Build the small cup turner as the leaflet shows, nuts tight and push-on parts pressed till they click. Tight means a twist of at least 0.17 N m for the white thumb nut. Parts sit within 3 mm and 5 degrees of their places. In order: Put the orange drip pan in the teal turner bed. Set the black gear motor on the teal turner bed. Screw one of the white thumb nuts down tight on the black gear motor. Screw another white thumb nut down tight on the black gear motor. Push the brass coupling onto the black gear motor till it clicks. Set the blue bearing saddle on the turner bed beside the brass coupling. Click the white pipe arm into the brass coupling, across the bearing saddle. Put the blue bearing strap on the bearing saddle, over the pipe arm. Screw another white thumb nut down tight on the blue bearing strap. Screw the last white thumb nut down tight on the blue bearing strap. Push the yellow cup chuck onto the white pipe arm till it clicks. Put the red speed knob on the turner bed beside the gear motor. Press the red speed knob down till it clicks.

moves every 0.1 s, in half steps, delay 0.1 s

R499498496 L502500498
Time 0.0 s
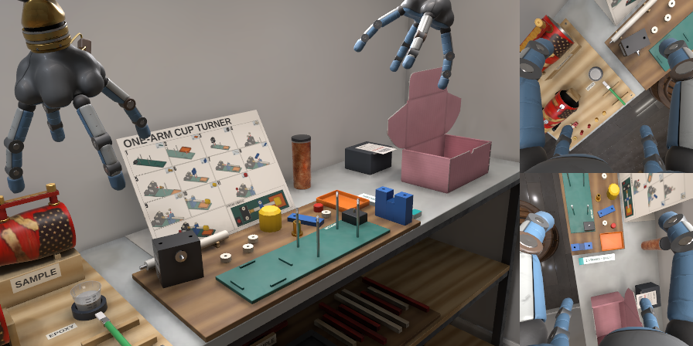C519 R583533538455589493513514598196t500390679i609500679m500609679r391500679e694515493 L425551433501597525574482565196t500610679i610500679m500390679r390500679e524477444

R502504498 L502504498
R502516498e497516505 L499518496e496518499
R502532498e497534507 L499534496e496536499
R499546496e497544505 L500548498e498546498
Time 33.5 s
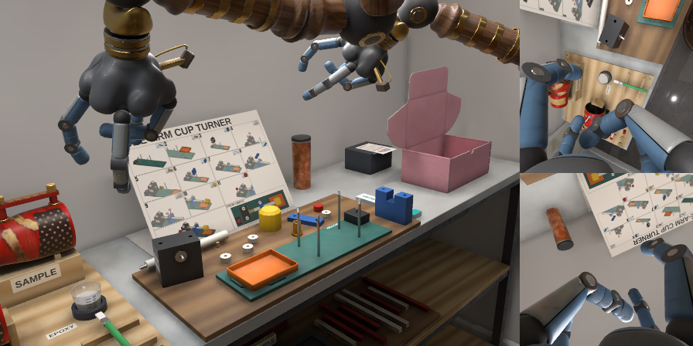C519 R540548543435563542437424517019t500534622i571517684m500572679r423500679e684533497 L445551427480593532598517512019t500466622i562500679m500428679r438500679e545502461

R552536506490514500500e551466510
R551536502490514500500e547470509
R549534500490514500500e542472506
R547530498490512500500e538472504
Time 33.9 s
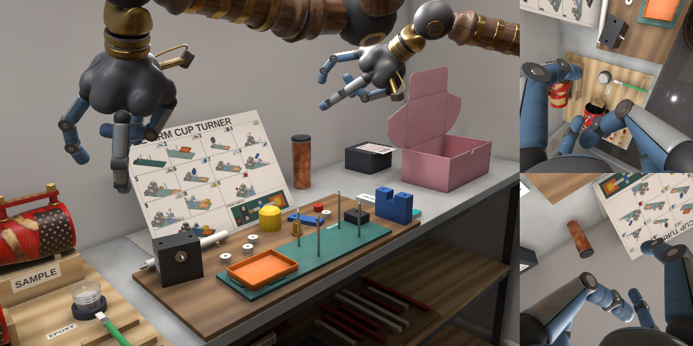C519 R550555544439566544440425529018t500534621i571517684m500572679r423500679e693528497 L445551427480593532598517512019t500466622i562500679m500428679r438500679e545502461

R545528499490512500500e535474503
R540526496491510498500e529478502
R536522495492508500500e525480501
R530518496494508499500e522482499
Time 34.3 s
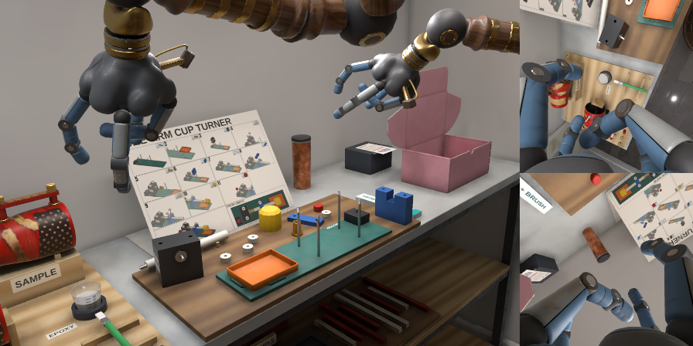C519 R559561545443569545443427538019t500534622i571517684m500572679r423500679e701523497 L445551427480593532598517512019t500466622i562500679m500428679r438500679e545502461

R526516497494506499500e516486501
R520510496496504499500e511490502
R513508495e507494503
R505502497500502500500e501496504
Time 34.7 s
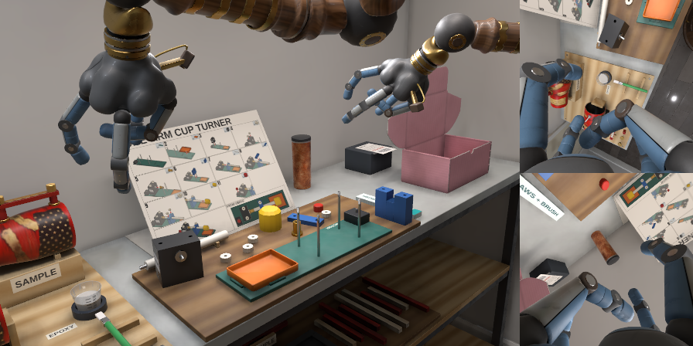C519 R565565544445570544445429544018t500534621i571517684m500572679r423500679e707520496 L445551427480593532598517512019t500466622i562500679m500428679r438500679e545502461

R502500498e496498503
Re496500503
hold
hold
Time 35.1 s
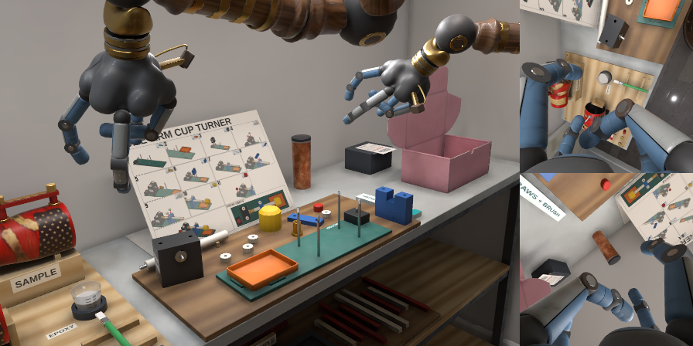C519 R565565544445570545445429544018t500534622i571517684m500572679r423500679e707520496 L445551427480593532598517512019t500466622i562500679m500428679r438500679e545502461

hold
hold
R499498494
hold
R499498494
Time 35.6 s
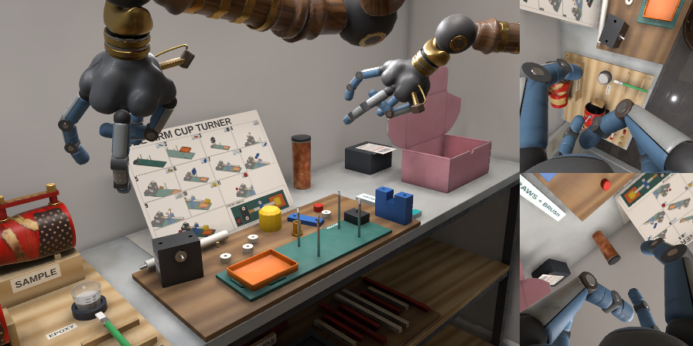C519 R565565544445570545445429544018t500534622i571517684m500572679r423500679e707520496 L445551427480593532598517512019t500466622i562500679m500428679r438500679e545502461

hold
hold
hold
hold
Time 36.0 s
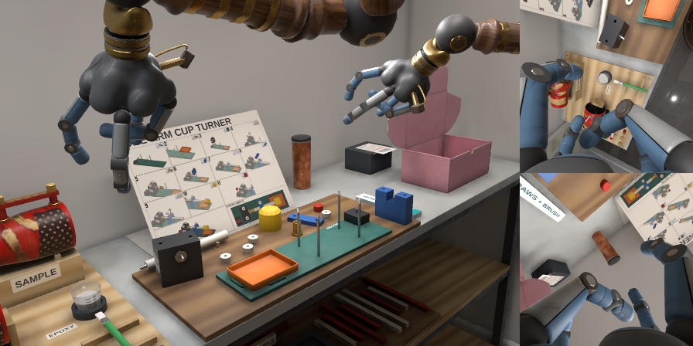C519 R565565544445570545445429544018t500534621i571517684m500572679r423500679e707520495 L445551427480593532598517512019t500466622i562500679m500428679r438500679e545502461

hold
hold
L500500498498502498500
L498500500
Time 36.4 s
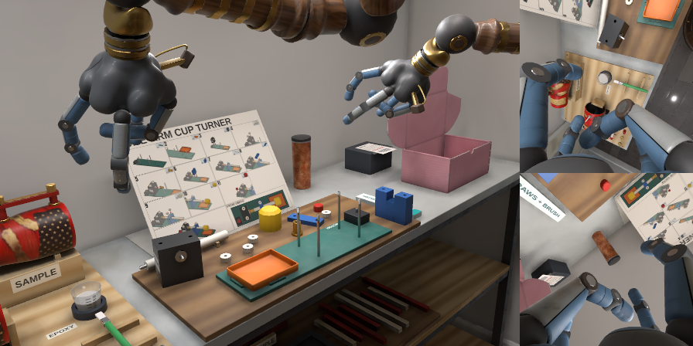C519 R565565544445570545445429544019t500534622i571517684m500572679r423500679e707520495 L445551427480593532598517512019t500466622i562500679m500428679r438500679e545502461

L498500500496502499500
L498500500496502499500e505510495
L498500502496502499500e507512493
L496500503496502499500e505512493
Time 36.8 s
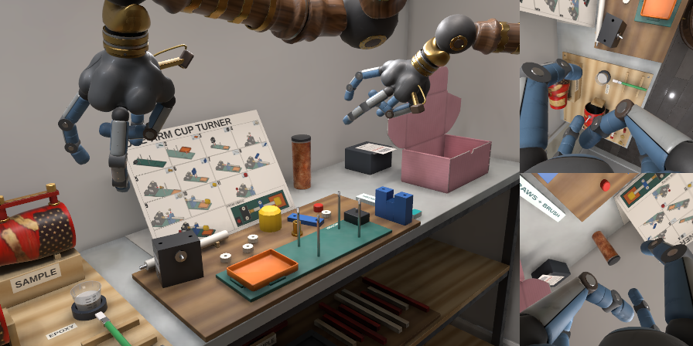C519 R565565544445570545445429544018t500534621i571517684m500572679r423500679e707520495 L445552428482594528598516509019t500466622i562500679m500428679r438500679e545504460

L496500503494502499500e505512493
L497502505494504499500e507512493
L497502505491504498500
L497500505491504498500e506514491
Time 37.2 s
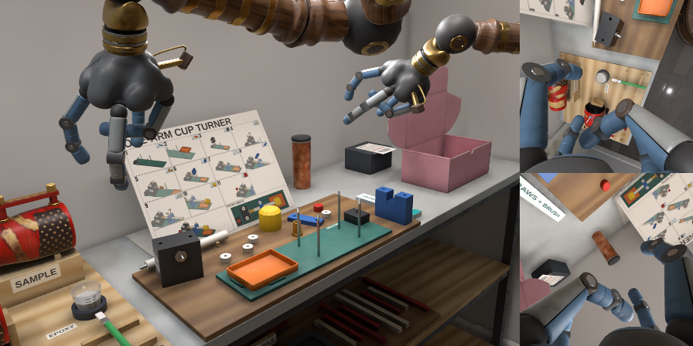C519 R565565544445570545445429544018t500534622i571517684m500572679r423500679e707520495 L444552430483596524599516506019t500466622i562500679m500428679r438500679e546506458

L497500507492504500500
L497502507490504500500e508518488
L497500507487504499500
L500500508487504499500e507520486
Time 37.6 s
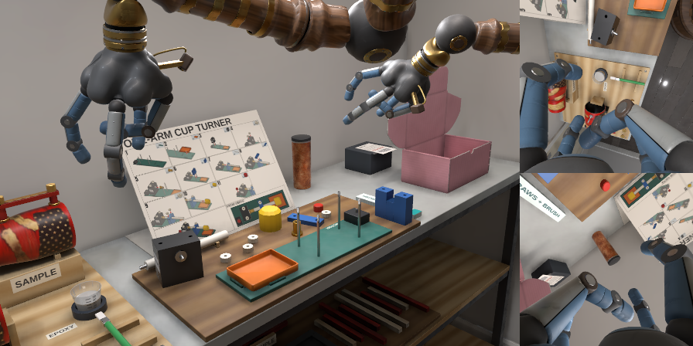C519 R565565544445570545445429544018t500534622i571517684m500572679r423500679e707520495 L444552431485598516599515502019t500466622i562500679m500428679r438500679e548510456

L498500511487506499500e509524482
L498502509485506499500e509524482
L500500508484506501500e509522484
L500500510484506501500e509522484
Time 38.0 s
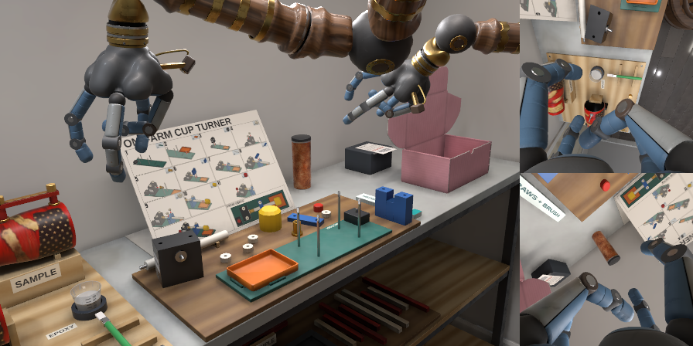C519 R565565544445570545445429544018t500534621i571517684m500572679r423500679e707520495 L444553434486599505599515496019t500466622i562500679m500428679r438500679e550515452

L500500512482506502500e509522482
L501500514480504502500e508524478
L503500514480504502500e508526478
L502500512480506502500e508524478
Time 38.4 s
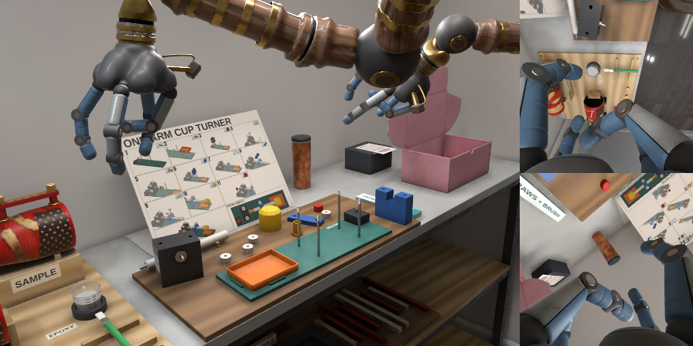C519 R565565544445570545445429544019t500534622i571517684m500572679r423500679e707520495 L444553437484598491598515490019t500466622i562500679m500428679r438500679e552520448

L503498514478506504500e509526476
L505498515477506507500e509526474
R500498498 L508500517475508507500e508528472
L508498519475508507500e508526472
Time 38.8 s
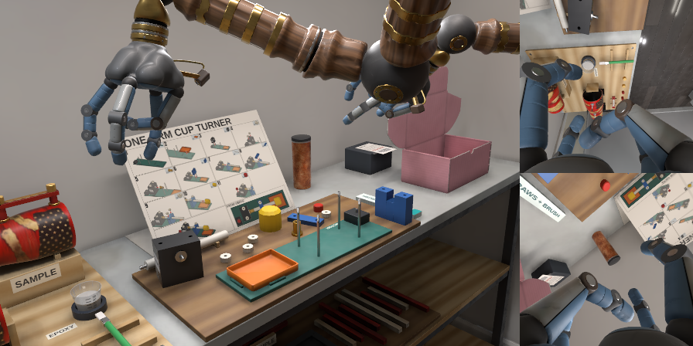C519 R565565544445570545445429544018t500534621i571517684m500572679r423500679e707520495 L445552440480595477597517484019t500466622i562500679m500428679r438500679e554524443

L508500521477508509500e506526470
R499498496 L510506527481512508500e506528468
L509518535487518505500e503528467
L509532543498524498500e498526470
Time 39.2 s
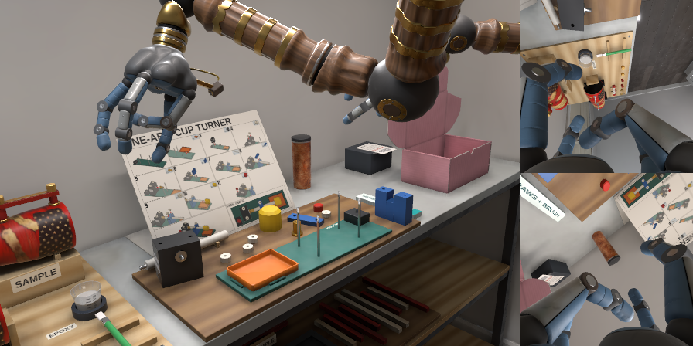C519 R565565544445570545445429544019t500534622i571517684m500572679r423500679e706520496 L447553445472589464594519473019t500466622i562500679m500428679r438500679e555531436

L507538543509526492500e493518477
L504536540516526487500e490512484
L504532538520524486500e489508488
L506530538521524485500e490508490
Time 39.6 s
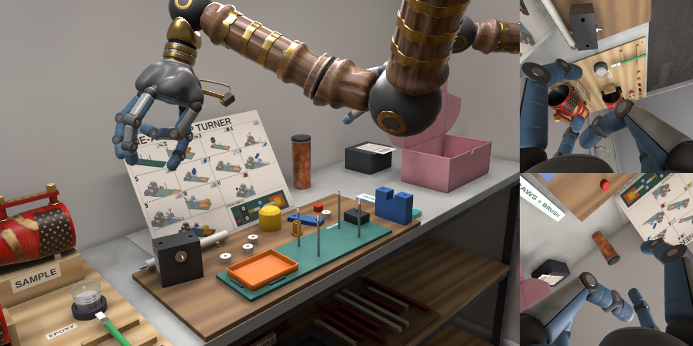C519 R565565544445570545445429544018t500534621i571517684m500572679r423500679e706520496 L448562457472593476588515455019t500466622i562500679m500428679r438500679e554536430

L506526538522524487500e492506491
L508524537522524487500e492506491
L510520539524526487500e490508490
L510518539524526489500e487508488
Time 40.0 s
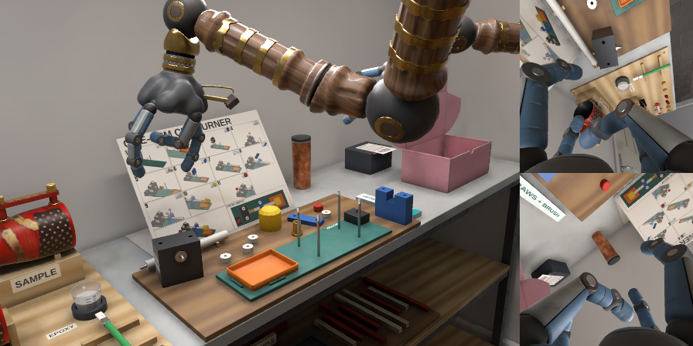C519 R565565544445570545445429544018t500534622i571517684m500572679r423500679e706520496 L450567465478597492581514443019t500466622i562500679m500428679r438500679e553537428

L510514537524526489500e487508488
L509510535524526489500e487508486
L509506533527526490500e485508487
L508502531527528492500e487510484
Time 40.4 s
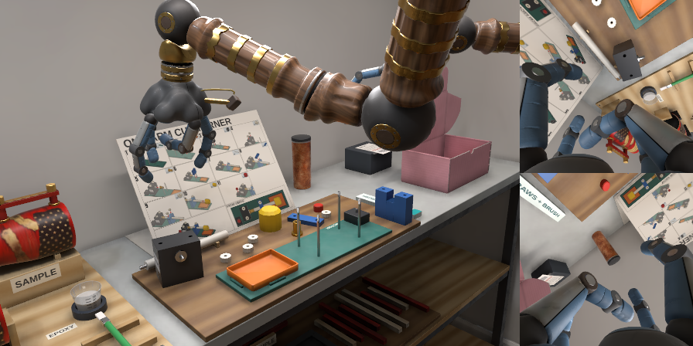C519 R565565544445570545445429544018t500534621i571517684m500572679r423500679e706520496 L453571475486598512570518431019t500466622i562500679m500428679r438500679e550539425

L508498529527528494500e484510483
L508494527527528494500e484510481
L509490525527528494500e482510481
L511488522530528496500e484510481
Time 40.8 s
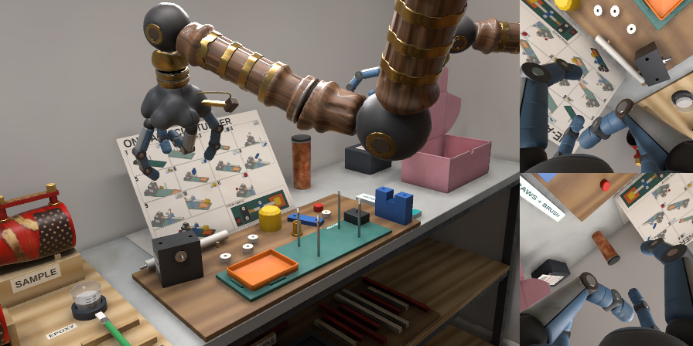C519 R565565544445570545445429544018t500534621i571517684m500572679r423500679e707520495 L456570483497594534553531421019t500466622i562500679m500428679r438500679e547542419

L512484520530526496500e486510480
L511478516530526498500e483510479
L511474512531526500500e483512477
L505468503533524501500e480512472
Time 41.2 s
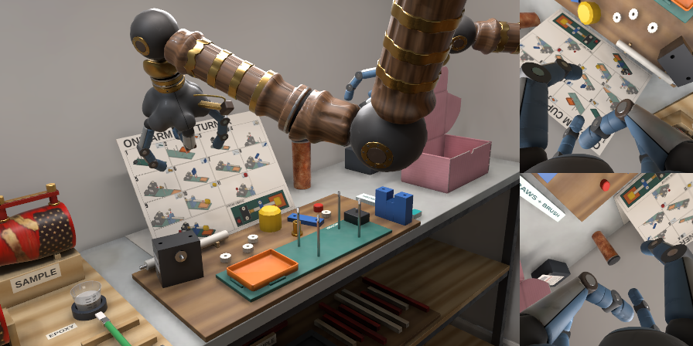C519 R565565544445570545445429544019t500534622i571517684m500572679r423500679e707520496 L459566488507585553537547420019t500466622i562500679m500428679r438500679e544545414

L495464487531520504500e476514462
L481462465527512505500e472518453
L471464449521502504500e470520445
L467468439515496505500e474518442
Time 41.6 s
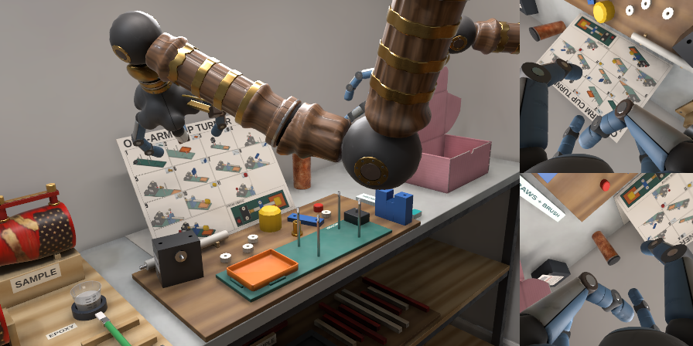C519 R565565544445570545445429544018t500534621i571517684m500572679r423500679e707520496 L456558483510574566528562427019t500466622i562500679m500428679r438500679e538549404

L471472437513492503500e480518441
L478474435511492502500e485516440
L487476435511492502500e489514439
L493478438511494502500e496514440
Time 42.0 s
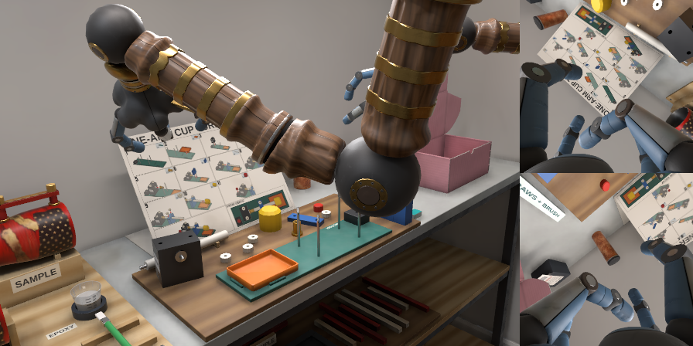C519 R565565544445570545445429544019t500534622i571517684m500572679r423500679e707520496 L451552470504569572531568433019t500466622i562500679m500428679r438500679e535553390

L500480439510496500500e500512439
L508482441510496498500e506510440
L517484443509496496500e512508440
L524484446509496496500e517508443
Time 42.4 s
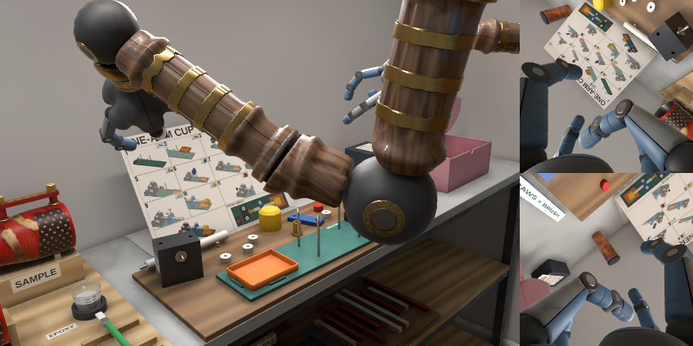C519 R565565544445570545445429544018t500534621i571517684m500572679r423500679e707520496 L453548458502564577533572439019t500466622i562500679m500428679r438500679e537555376

L528482449509498494500e520506447
L531484455511498492500
L531484461511498492500
L527484472509496492500
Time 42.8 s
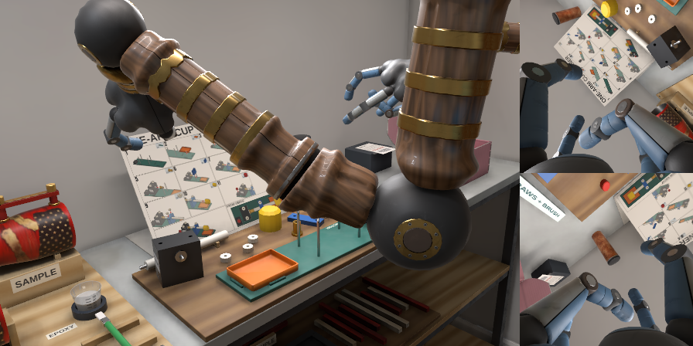C519 R565565544445570545445429544018t500534622i571517684m500572679r423500679e706520496 L459545449503559581538574445019t500466622i562500679m500428679r438500679e542556365

L516486487506494491500
L505486495504494489500
L498488500502494491500
L493488504502492491500e494500520
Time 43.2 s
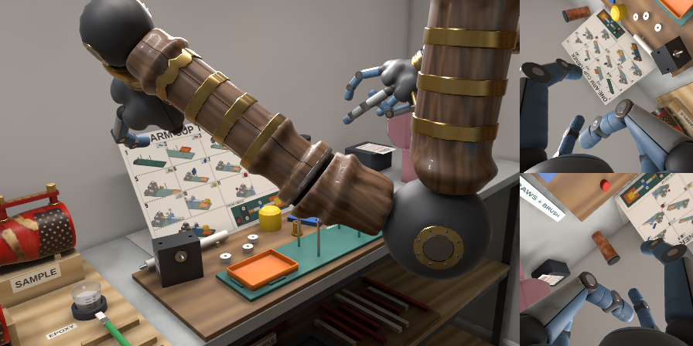C519 R565565544445570545445429544018t500534622i571517684m500572679r423500679e706520496 L461542448503556583546573449019t500466622i562500679m500428679r438500679e543557363

L491486506500492492500
L489482504500490490500
L488480502500490490500
L488484502500490492500
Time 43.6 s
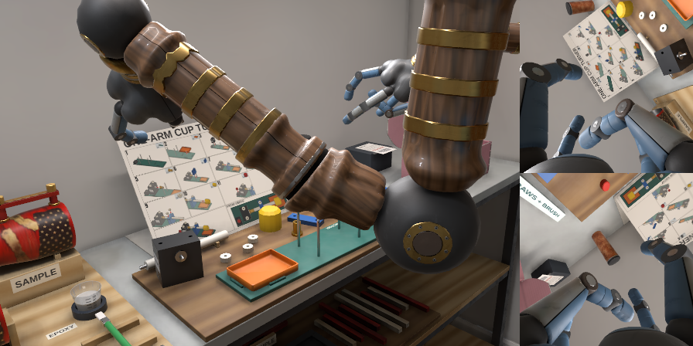C519 R565565544445570545445429544018t500534621i571517684m500572679r423500679e706520496 L459539449501556583554569452019t500466622i562500679m500428679r438500679e541556366

L490486502501490494500
L490488500501492494500
L489488498501492494500
L487488497500492492500
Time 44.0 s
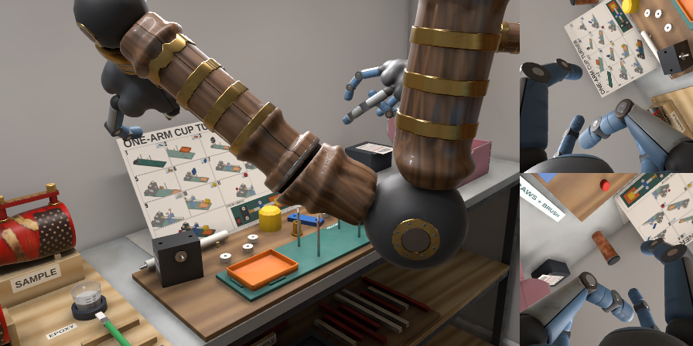C519 R565565544445570545445429544018t500534622i571517684m500572679r423500679e706520496 L456537449499556583560567456019t500466622i562500679m500428679r438500679e540556368

L487486497500492492500e484498501
L487488497499490494500e485498497
L486486493498488492500e485498495
L484484493498488492500e481498496
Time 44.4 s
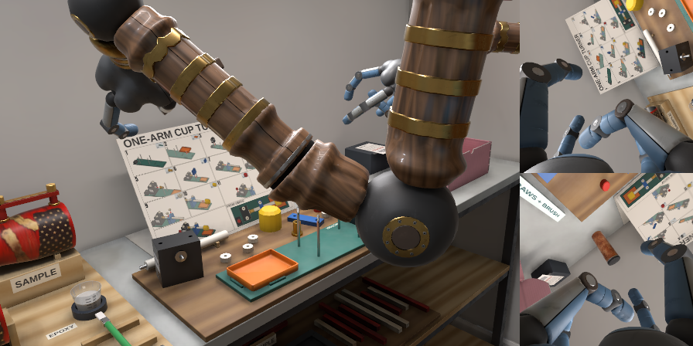C519 R565565544445570545445429544018t500534621i571517684m500572679r423500679e706520496 L454535449497556583564564458019t500466622i562500679m500428679r438500679e538556369

L482486491498486490500e479498496
L481488490498488490500e480498494
L485490489498490492500e482498493
L488492490499490494500e487498495
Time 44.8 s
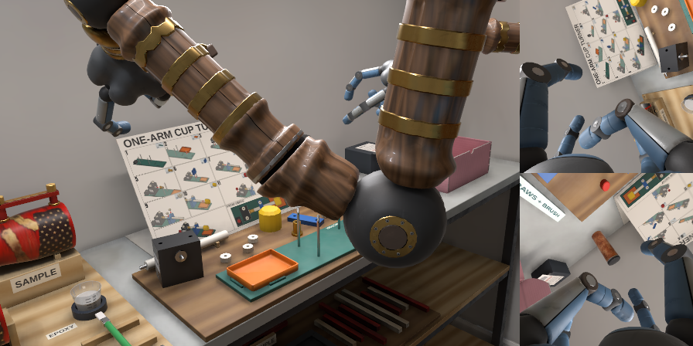C519 R565565544445570545445429544019t500534622i571517684m500572679r423500679e706520496 L450532448493558581572559464019t500466622i562500679m500428679r438500679e533555367

L490494490499492494500e489500494
L490494490499492494500e486498493
L489496488499492494500e486498493
L489496486499490494500e488498492
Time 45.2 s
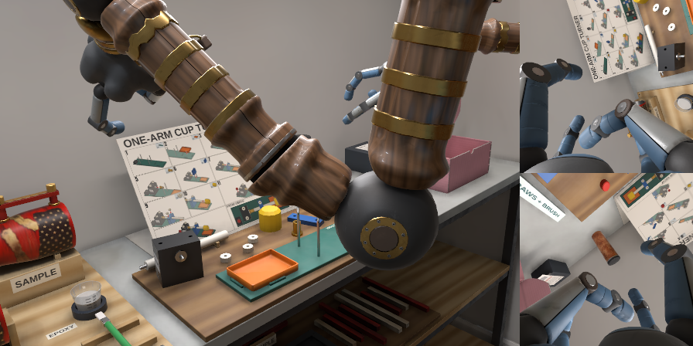C519 R565565544445570545445429544018t500534621i571517684m500572679r423500679e706520496 L448531446491560580577555468019t500466622i562500679m500428679r438500679e531555366

L491496486496490493500e488498490
L491498488496492493500e487496488
L493500487497492495500e489498488
L493502485497492495500e491500488
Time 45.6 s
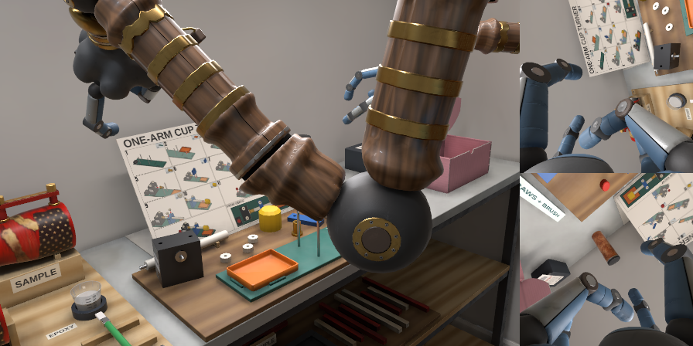C519 R565565544445570545445429544018t500534622i571517684m500572679r423500679e706520496 L446531444489562578581551472019t500466622i562500679m500428679r438500679e529555364

L492500483497492495500e491498488
L492500483496492493500e489498486
L494504483496490493500e493498485
L494506483496490493500e495498485
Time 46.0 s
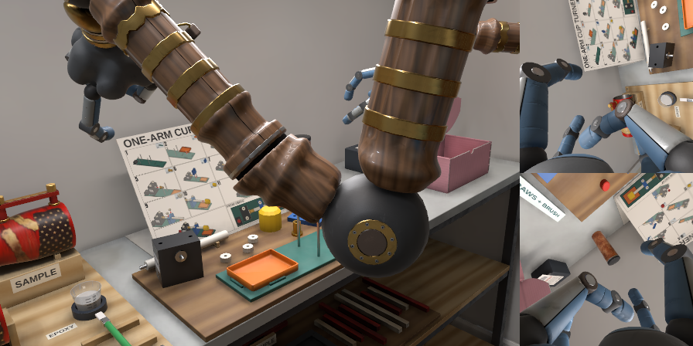C519 R565565544445570545445429544018t500534621i571517684m500572679r423500679e706520496 L444532441487564575586546476019t500466622i562500679m500428679r438500679e528554362

L496504482497492495500e495498485
L497506484497492495500e494498483
L496506482496492493500e494498483
L496506482496492493500e494498483
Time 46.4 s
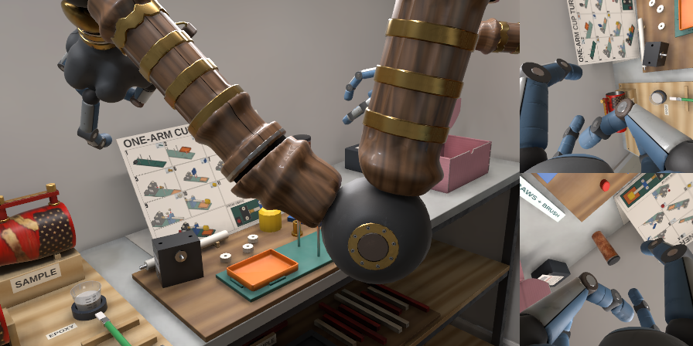C519 R565565544445570545445429544018t500534621i571517684m500572679r423500679e706520496 L443533437485567572590540481019t500466622i562500679m500428679r438500679e527554358

L497506484497492495500e496498482
L497506486497492496500e494498479
L494504493496494501500e488496474
L488500502495498505500e479492468
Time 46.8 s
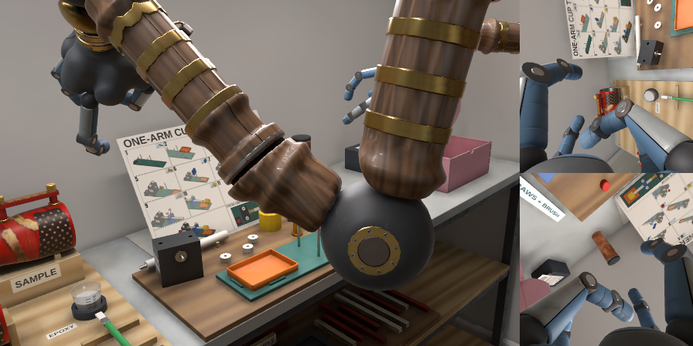C519 R565565544445570545445429544018t500534622i571517684m500572679r423500679e706520496 L442535435483569570592537485019t500466622i562500679m500428679r438500679e526554355

L486496513493504514500e470486461
L486494521493506518500e467486458
L489494525494508520500e467484460
L491494526494510522500e470484461
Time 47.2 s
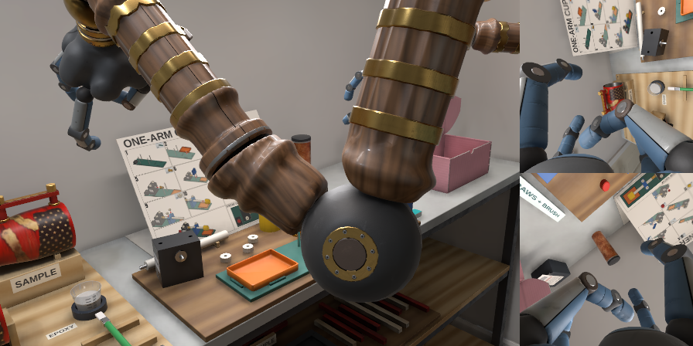C519 R565565544445570545445429544018t500534621i571517684m500572679r423500679e706520496 L438534439477571566586547480019t500466622i562500679m500428679r438500679e519550344

L495496526494510522500e472482463
L499500523496510519500e474482464
L501502522495510517500e474482464
L502506520495512517500e475482466
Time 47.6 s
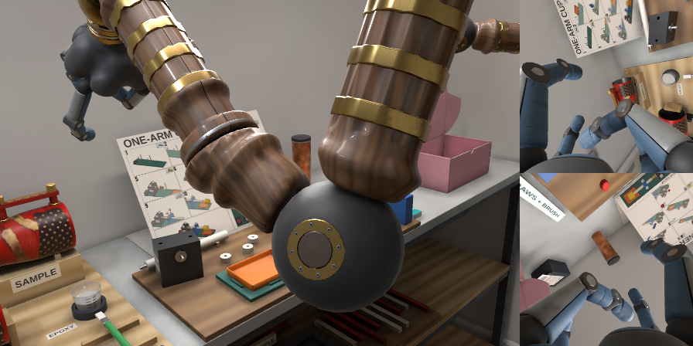C519 R565565544445570545445429544019t500534622i571517684m500572679r423500679e706520496 L437534444472571565577557472019t500466622i562500679m500428679r438500679e514547338

L506508519495512515500e477480466
L508510517495510515500e479480466
L509510514495510515500e481480467
L511512512497510513500e481480469
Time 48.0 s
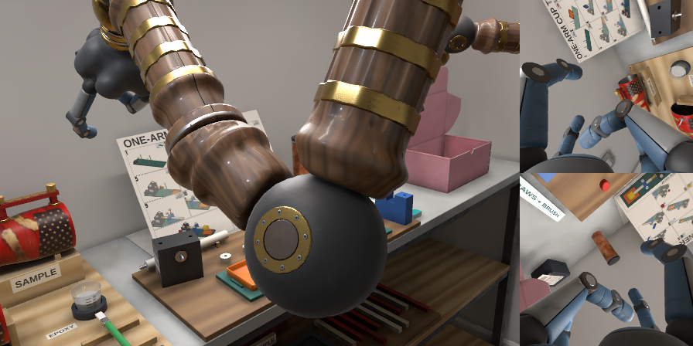C519 R565565544445570545445429544018t500534621i571517684m500572679r423500679e706520496 L438537449468570564566565462019t500466622i562500679m500428679r438500679e508542329

L512514510497510513500e481480469
L512518508494512511500e481480469
L514518507494512511500e482480473
L515518505496510509500e484480473
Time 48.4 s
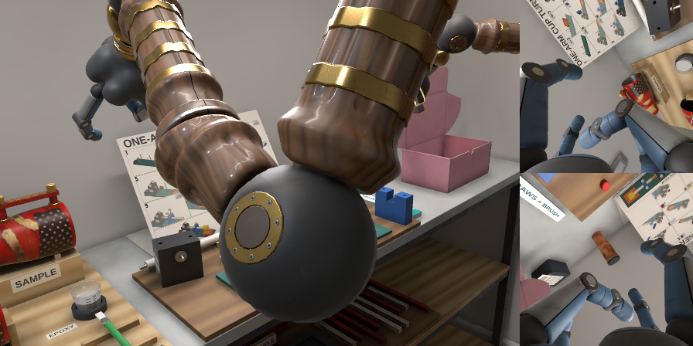C519 R565565544445570545445429544018t500534622i571517684m500572679r423500679e706520496 L440541452467569564556569454019t500466622i562500679m500428679r438500679e504538322

L515518503496510509500e486480472
L515518501496510509500e486480474
L516520501496510509500e487480476
L516520499497508507500e487482476
